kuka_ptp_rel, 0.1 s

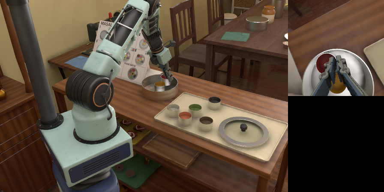R joints -19 52 28 87 -57 39 -109, 578 343 919, 36 1 -93, 11 -99 3, 5. Torso joints 420. Base. Camera -225 -736 1617, 44 74 -51, 84 -54 -6

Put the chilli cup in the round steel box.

PTP_REL {A1 -0.21, A2 0.45, A3 -0.32, A4 -0.10, A5 -0.32, A6 -0.36, A7 0.35}
GRIP(0.0)
